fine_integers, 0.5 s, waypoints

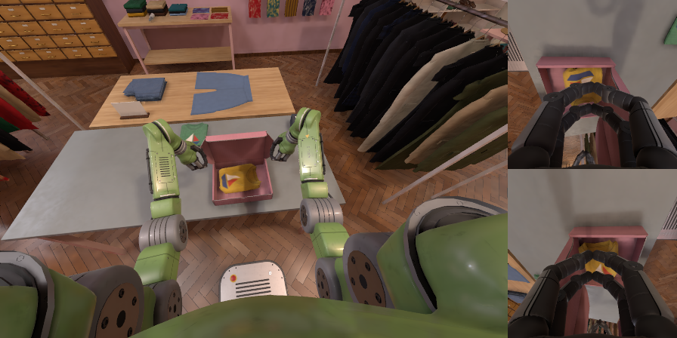R 579 -169 211, 19 30 -94, -98 6 -18, 0, tips 19 -5 146, 18 8 146, -18 6 146, -18 -7 146. L 578 169 211, 20 -29 -94, 98 6 19, 0, tips 18 6 142, 18 -3 144, -18 -6 142, -18 4 142. Base. Camera 104 -9 831, 55 -7 -83, -12 -99 0
57899,-16893,21114,-19421,20029,1175,0,1854,-542,14619,1842,761,14617,-1842,585,14568,-1842,-715,14596,57848,16900,21146,19382,20091,-1022,0,1841,624,14177,1842,-294,14362,-1842,-590,14187,-1842,355,14177,0,0,0

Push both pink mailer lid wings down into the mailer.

58616,-18381,21588,-19563,20103,890,0,1854,-303,14524,1842,445,14425,-1842,240,14428,-1842,-411,14422,58520,18366,21622,19519,20220,-905,258,1841,1226,14404,1842,-696,14572,-1842,-904,14475,-1842,674,14441,10,5,1
